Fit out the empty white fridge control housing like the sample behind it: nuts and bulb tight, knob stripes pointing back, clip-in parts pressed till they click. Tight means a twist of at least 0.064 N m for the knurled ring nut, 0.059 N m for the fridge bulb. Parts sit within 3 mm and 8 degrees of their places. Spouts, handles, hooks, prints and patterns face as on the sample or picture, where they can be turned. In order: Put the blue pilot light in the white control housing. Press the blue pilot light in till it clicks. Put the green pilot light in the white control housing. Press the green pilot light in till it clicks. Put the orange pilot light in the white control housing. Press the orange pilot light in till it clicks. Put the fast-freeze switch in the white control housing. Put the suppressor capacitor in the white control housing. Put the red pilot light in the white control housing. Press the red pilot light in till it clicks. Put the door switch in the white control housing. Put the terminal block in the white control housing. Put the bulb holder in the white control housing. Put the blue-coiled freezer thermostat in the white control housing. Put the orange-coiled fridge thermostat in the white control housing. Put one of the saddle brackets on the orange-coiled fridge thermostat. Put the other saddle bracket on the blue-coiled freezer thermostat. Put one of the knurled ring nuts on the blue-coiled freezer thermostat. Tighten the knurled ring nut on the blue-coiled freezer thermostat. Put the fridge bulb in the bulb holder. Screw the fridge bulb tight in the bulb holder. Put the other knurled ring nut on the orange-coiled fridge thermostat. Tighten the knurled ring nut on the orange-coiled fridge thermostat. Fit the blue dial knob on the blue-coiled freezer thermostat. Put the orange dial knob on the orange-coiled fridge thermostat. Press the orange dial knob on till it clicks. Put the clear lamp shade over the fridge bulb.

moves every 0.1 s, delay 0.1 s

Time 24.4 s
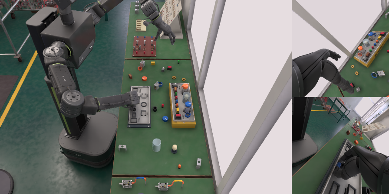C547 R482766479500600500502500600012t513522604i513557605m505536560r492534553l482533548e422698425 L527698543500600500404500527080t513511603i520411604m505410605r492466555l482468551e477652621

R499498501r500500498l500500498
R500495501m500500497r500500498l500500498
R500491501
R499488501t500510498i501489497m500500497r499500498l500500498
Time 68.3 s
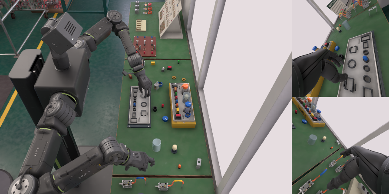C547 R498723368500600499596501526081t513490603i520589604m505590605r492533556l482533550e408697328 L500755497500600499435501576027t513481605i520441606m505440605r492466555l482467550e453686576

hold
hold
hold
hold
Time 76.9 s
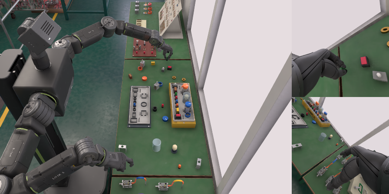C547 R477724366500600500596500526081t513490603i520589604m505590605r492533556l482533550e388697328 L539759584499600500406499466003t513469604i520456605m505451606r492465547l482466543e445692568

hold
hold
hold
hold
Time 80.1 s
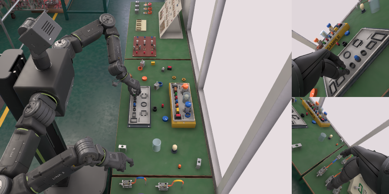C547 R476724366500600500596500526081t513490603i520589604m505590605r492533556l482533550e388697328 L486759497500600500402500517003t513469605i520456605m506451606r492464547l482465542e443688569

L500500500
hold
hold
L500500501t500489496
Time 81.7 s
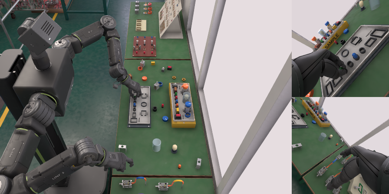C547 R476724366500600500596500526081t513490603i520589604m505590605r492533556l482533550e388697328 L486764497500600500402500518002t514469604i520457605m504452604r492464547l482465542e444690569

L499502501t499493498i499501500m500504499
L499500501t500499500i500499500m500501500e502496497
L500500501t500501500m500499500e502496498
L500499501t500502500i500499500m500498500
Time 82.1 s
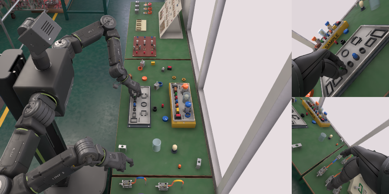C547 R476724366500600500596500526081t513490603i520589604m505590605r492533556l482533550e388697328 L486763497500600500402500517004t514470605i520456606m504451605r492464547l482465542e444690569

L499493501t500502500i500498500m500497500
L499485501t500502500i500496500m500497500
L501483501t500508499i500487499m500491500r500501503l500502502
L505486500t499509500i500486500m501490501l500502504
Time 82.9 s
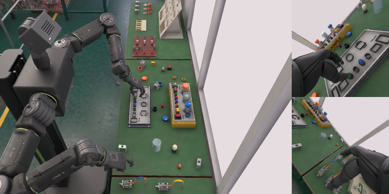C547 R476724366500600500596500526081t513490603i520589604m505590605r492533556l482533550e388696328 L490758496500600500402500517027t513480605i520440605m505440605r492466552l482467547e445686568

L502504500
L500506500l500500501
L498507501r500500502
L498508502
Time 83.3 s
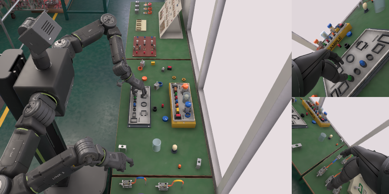C547 R476724366500600500596500526081t513490603i520589604m505590605r492533556l482533550e388696328 L492759496500600500402500517028t513481605i520440605m505440605r492466554l482468549e446687567

L498510502
L498512502
L499513503
Lt501502501
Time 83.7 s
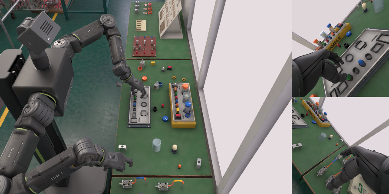C547 R476724365500600500596500526081t513490603i520589604m505590605r492533556l482533550e388696328 L491760496500600500402500518026t512479604i520440605m505440605r492466555l482468550e446688567

Lt501503501
Lt501504501
L500512503
Lt501505502
hold
R503498502t499508501i500498501m500497500 L500510503
R510491505t499513501i500492501m500492500 L502504502t501506502
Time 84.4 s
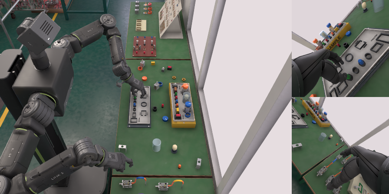C547 R476724365500600500596500526081t513490603i520589604m505590605r492533556l482533550e388696328 L491760496499600500402499518026t512479603i520440605m505440605r492466555l482468550e446688567

R520484508t500516501i500488501m500488500 L503495502t501506502e500495499
R536484513500499500500t500513500i500488500m500488500 L503482502t501506502e498487500
R548490517t500513500i500490500m500488500 L500468503t501505501
R556497520500498500500t500514500i500489500m500488500 L497453506500501499500t500498500
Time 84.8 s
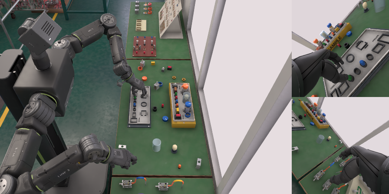C547 R483720368500600500596500527060t513505604i520577606m505578605r492533556l482533550e396693327 L492758496499600500402499517031t513484605i520440605m505440605r492466555l482468550e446686567

R558502522t500509500i500488500m500488500 L494445510t499496499
R560506522500498499500t500506500i500489500m500488500 L493442518500502500500t499496499
R560509522t500503500i500495500m500495500 L490444527500502500500
R560514521499498498500i500495500m500495500 L487450536500503500500
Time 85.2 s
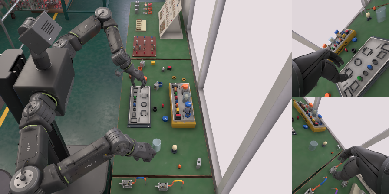C547 R503720375499600501596501529034t513518604i520564606m505564605r492533556l482533550e417684330 L491740499500600500402500518028t513481605i520440605m505440605r492466555l482468550e438678572

R558518521499498498500t500503499m500498499r500500499e554491527 L485457544
R556524520500498499500t500501500m500498500e552497530 L482466551500503501500
R553530519500498499500t500502500i500498500m500498500e548501532 L481473555
R548539517t500506499i500496499m500497499r500501499l500500499 L480481558500503500500
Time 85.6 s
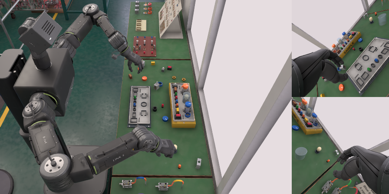C547 R525726382499600500595501531026t513521604i520559606m505559605r492533555l482533550e436680339 L486724514500600500402500521028t513481605i520440605m505440605r492466555l482468550e420679581

R541546514499499498500t500500501i501500500m500499500r500501500l500501500 L480488560
R531552510500499498500t500498500i500501500r500500501l500500501 L480495559501502500500
R522554506r500500501l500500501 L481501554501502501500
R512549503500499499500 L485509540e467526499
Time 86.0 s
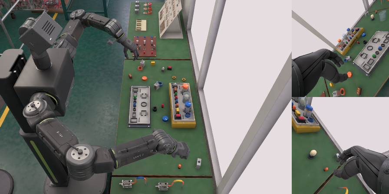C547 R540741388499600500594501533023t513522605i520558605m505558605r492534555l482533550e451685350 L480719535501600500403501524028t513481605i520440605m505440605r492466555l482468550e399692586

R505539501 L490515525
R501524499 L495513512
R500512499
hold
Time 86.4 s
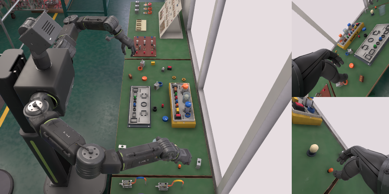C547 R544755389500600500594500534026t513520604i520558605m505558605r492534556l482533550e455693354 L476723546500600500403500526028t513481605i520440605m505440605r492466555l482468550e389699586

hold
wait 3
R498499499
hold
hold
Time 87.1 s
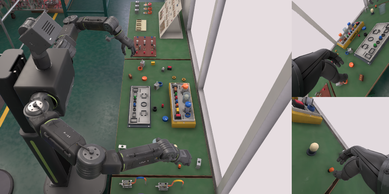C547 R544756389500600500594500534026t513520604i520558605m505558605r492534556l482533550e455693354 L476724546500600500403500526028t513481605i520440605m505440605r492466555l482468550e389699586

R499500499
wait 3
R499506500
R499512500500499500500
R499518500
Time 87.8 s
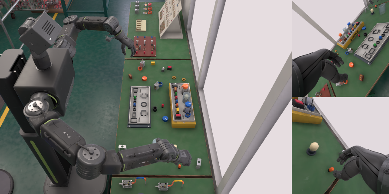C547 R544757389500600500594500534026t513520604i520558605m505558605r492534556l482533550e455693354 L475723546500600500403500526028t513481605i520440605m505440605r492466555l482468550e389699586

R499519500
R499516500
R498511500e504504504
R498506500
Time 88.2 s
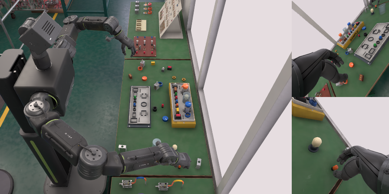C547 R544763389500600500594500535026t513520604i520558605m505558605r492534556l482533550e455697356 L476724546500600500403500526028t513481605i520440605m505440605r492466555l482468550e389699586

hold
R499500499
hold
hold
Rt500502500i500497500m500497500
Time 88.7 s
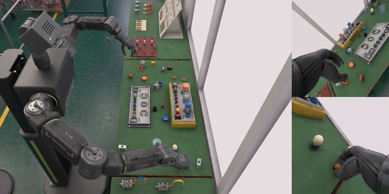C547 R544765388500600500594500535026t513520604i520558605m505558605r492534556l482533550e456697356 L476724546500600500403500526028t513481605i520440605m505440605r492466555l482468550e389699586

Rt500504500i500495500m500495500
Ri500495500
Rt500504500i500495500m500495500
Rt500503500i500495500m500495500
Rt500503500i500495500m500495500
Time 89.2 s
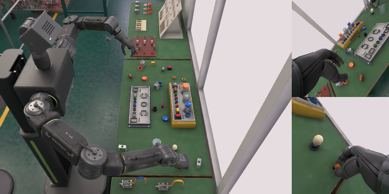C547 R544765388500600500594500535017t513524604i520553605m505553605r492534556l482533550e456697356 L476724546500600500403500526028t513481605i520440605m505440605r492466555l482468550e389699586

Rt500503500i500494500m500495500
Rt500504500i500494500m500495500
Rt500504500i500494500m500495500
Rt500499500i500499499m500495500
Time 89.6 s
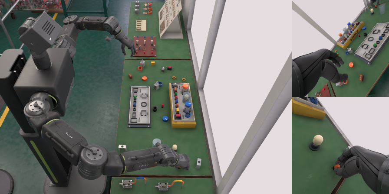C547 R544765388500600500594500535008t513527604i520547606m505547605r492534556l482533550e456697356 L476724546500600500403500526028t513481605i520440605m505440605r492466555l482468550e389699586

Rt500505498i499497498m500498498r500500499l500500499
Rt501511496i499495497m500497497r500500497l500500498
R499499500i499496499m500498498l501500498
R499496500l501500498
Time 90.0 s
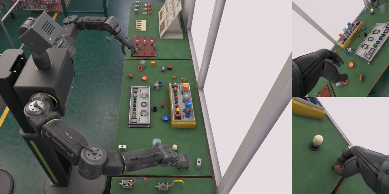C547 R544765388500600500594500535006t513527604i520546605m505545605r492534555l482533550e456697356 L476724546500600500403500526028t513481605i520440605m505440605r492466555l482468550e389699586

R499491500t501508498i499495498r500500498l501501498
R498484500m500496498r500500498
R498480500r500500498l500500498
R499483500
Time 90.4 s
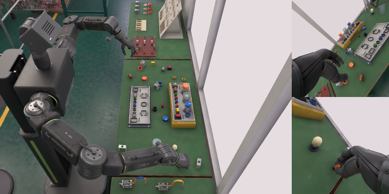C547 R544763388500600500594500535005t512528604i520546605m505546605r492534552l483534547e455696355 L476724546500600500403500526028t513481605i520440605m505440605r492466555l482468550e389699586

Rr500500498l500500498
hold
hold
R496488504t502509498r500501498l500501498
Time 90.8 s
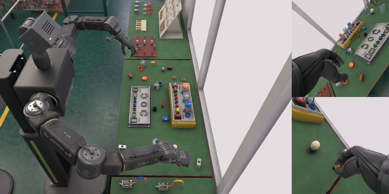C547 R544759389500600500594500535005t512528604i520545605m506546605r492534550l482534545e455694355 L475724546500600500403500526028t513481605i520440605m505440605r492466555l482468550e389699586

R491476511
R482469525e494478494
R473472538
R467478549t502511496i498494498m499495497r499501499l500501499 L499500500
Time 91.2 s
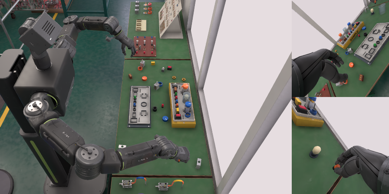C547 R541752392500600500594500535005t513528604i521546605m506546605r492535548l482534543e454690353 L476724546500600500403500526028t513481605i520440605m505440605r492466555l482468550e389699586

R465485553t502512496
R464491554i498493498m499494497
R463495554i498492497
R463497555r500501500e511492514
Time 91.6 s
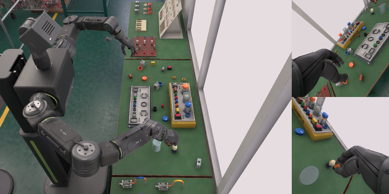C547 R530746410500600500594500534004t513529604i520546606m505545605r491536547l482535543e453685353 L476724546500600500403500526028t513481605i520440605m505440605r492466555l482468550e389699586

R463499555m500495498
R463499555
R463499554
R463500554
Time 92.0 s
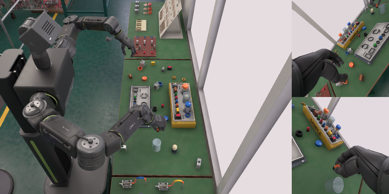C547 R517746430500600500594500535004t513529604i520546605m505545605r491536547l482535542e457683358 L476724546500600500403500526028t513481605i520440605m505440605r492466555l482468550e389699586

R463501554e520499533
R463502554e521499539
R464503554500500500500e521502544
R464507553e520507548
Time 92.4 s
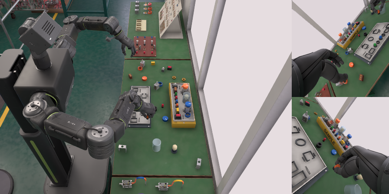C547 R504746450500600500594500534004t513529604i520546605m505545605r491536547l482535542e464683370 L476724546500600500403500526028t513481605i520440605m505440605r492466555l482468550e389699586

R464512552e517509549
R467519547e514506550
R473526539e510505549
R482527526
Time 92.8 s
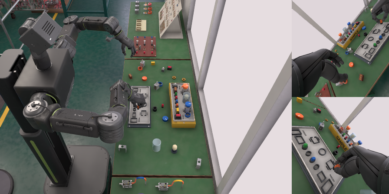C547 R491750469500600499594500534004t513529604i520546605m505545605r491536547l482535542e471685387 L476724546499600500403499526028t513481605i520440605m505440605r492466555l482468550e389700586

R489526513
R495516503
hold
R499501499
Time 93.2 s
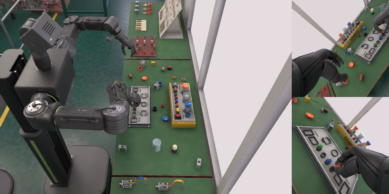C547 R487759476500600499594500534004t513529604i520546605m505545605r491536547l482535542e472688396 L476724546500600500403500526028t513481605i520440605m505440605r492466555l482468550e389700586

hold
hold
R499502499500501500500 L499499499
R500506498
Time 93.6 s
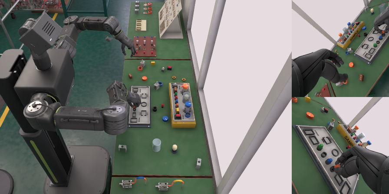C547 R487760476500600500594500534004t513529604i520546605m505545605r491536547l482535542e472689396 L476724546500600500403500526028t513481605i520440605m505440605r492466555l482468550e389700586

R500508498
R499508499
R499507499
R499507499
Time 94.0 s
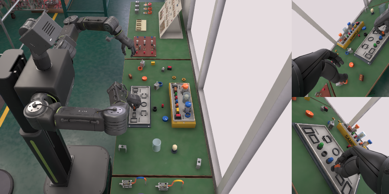C547 R487762476500600500594500534004t513529604i520546605m505545605r491536547l482535542e472690397 L476724546500600500403500526028t513481605i520440605m505440605r492466555l482468550e389700586

R499507499
R499507499
R499505499501500501500
R499504499
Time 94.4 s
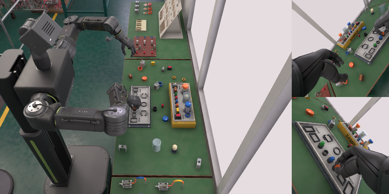C547 R487763476500600500594500534004t513528604i520545605m505545605r491536547l482535542e472692397 L476724546500600500403500526028t513481605i520440605m505440605r492466555l482468550e389700586

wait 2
R499502499t500506498i499497499m500498499
R499500499t500501500i500501500m500500501
R499499499t500499500m500501500
R499498499t500499500i500501500m500502500
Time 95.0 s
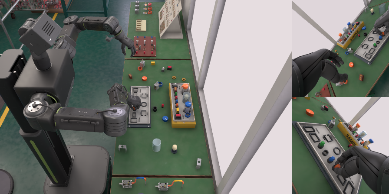C547 R487763476500600500594500534005t513528604i520546605m505545605r491536547l482535542e472692396 L476724546500600500403500526028t513481605i520440605m505440605r492466555l482468550e389700586

R499492499t500498500i500502500m500503500
R499486499t500498500i500503500m500503500
R501484500t500492500i500512500m500511500r500498502l500499503
R504487501t500492500m500511500r500499502
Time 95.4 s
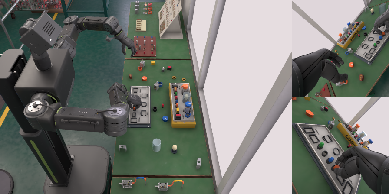C547 R487761476499600500594501534010t513525604i520548605m505548605r491536547l482535542e472691396 L476724546500600500403500526028t513481605i520440605m505440605r492466555l482468550e389700586

R508492503t500495500r500498505l501498505e500492504
R512496504t500499500m500504500r500500504l500499503
R510499503r500499503l500500502
R507501502r500500502l500500501
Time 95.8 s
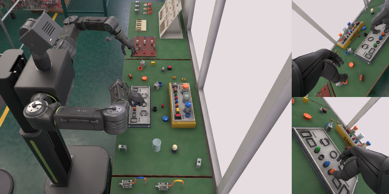C547 R489758477499600500594501534027t513519604i520559606m505558605r492534552l482533547e472688397 L476724546500600500403500526028t513481605i520440605m505440605r492466555l482468550e389700586

R502504501m500501500r500500502l500500501
R500506500r500500502l500500501
R499507499r500500502l500500501
R498508498
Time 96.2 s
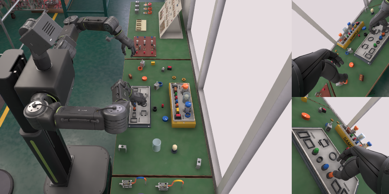C547 R491759478499600500594501534028t513519604i520559606m505559605r492534554l481534548e472689398 L476724546500600500403500526028t513481605i520440605m505440605r492466555l482468550e389700586

R498509497l501500501
R498512497
hold
Rt500498501l500499501
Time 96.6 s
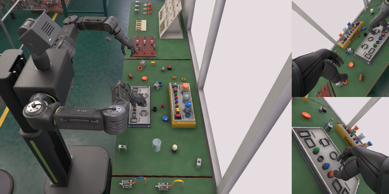C547 R491760477499600501594501534026t513521603i520559606m505560605r492534555l482534549e472690397 L475723546500600500403500526028t513481605i520440605m505440605r492466555l482468550e389700586

Rt499497502
R500511498t499496502
hold
Rt500495502
hold
R500510498t500494503 L502498500t500503500i500497500m500497500
R501503498t499493503 L509491502t500505500i500495500m500495500
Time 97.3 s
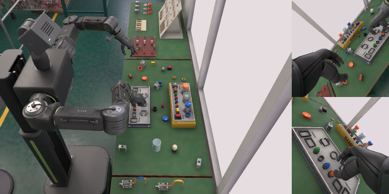C547 R491760477498600501594501534025t513522604i520559606m505560605r492534555l482533550e472690397 L475724546500600500403500526028t513481605i520440605m505440605r492466555l482468550e390700586

R502494499 L519484505500499500500
R502481498t499492501 L536485510500498500500
R500466496e498478494 L549490514500497500500
R497452487t500502499e495467485 L556497517500496499500
